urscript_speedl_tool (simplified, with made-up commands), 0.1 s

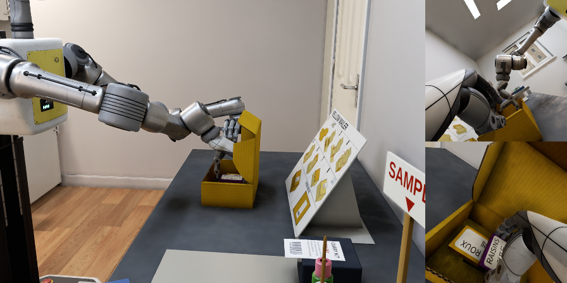R 60 462 1291, 1 100 8, 98 0 -18, 70, tips 12 9 134, 25 95 135, 7 96 135, -12 96 131. L 54 402 1468, -14 58 -80, 10 81 58, 23, tips 15 -31 135, 25 -70 135, 6 -71 135, -11 -71 131. Base. Camera 1275, 0 26 97, 100 1 0

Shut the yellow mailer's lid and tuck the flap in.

right: speedl(in_tool([0.000, 0.000, 0.000, 0.00, 0.00, 0.00]), a=5)
right: rq_move(118)
right: set_thumb([0.000, 0.000, 0.000])
right: set_index([0.000, 0.000, 0.000])
right: set_middle([0.000, 0.000, 0.000])
right: set_ring([0.000, 0.000, 0.000])
left: speedl(in_tool([0.000, 0.000, 0.000, 0.00, 0.00, 0.00]), a=5)
left: rq_move(198)
left: set_thumb([0.000, 0.000, 0.000])
left: set_index([0.000, 0.000, 0.000])
left: set_middle([0.000, 0.000, 0.000])
left: set_ring([0.000, 0.000, 0.000])
set_base([0.000, 0.000, 0.00])
